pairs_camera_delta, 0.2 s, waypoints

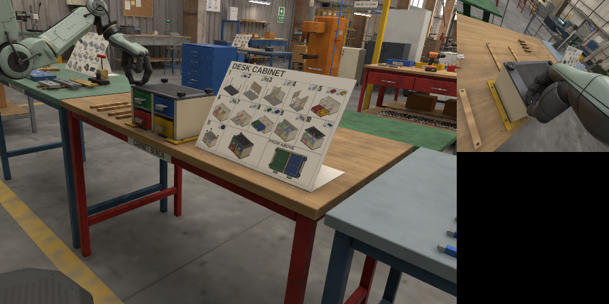R -327 -260 1255, -1 94 34, 99 6 -14, 17, tips 14 36 147, 32 70 150, 10 73 150, -14 52 67. Base. Camera 1233, 6 -94 -34

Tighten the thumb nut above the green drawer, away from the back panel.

position x=+0 y=+0 z=-1 rotation rx=-0.6 ry=+0.9 rz=+0.4 grip=-14 thumb thumb_x=+13 thumb_y=+36 thumb_z=-14 index index_x=-5 index_y=-19 index_z=-8 middle middle_x=-3 middle_y=-21 middle_z=-10 ring ring_x=+0 ring_y=+0 ring_z=+0 | base forward=+0 left=+0 turn_left=+0.0
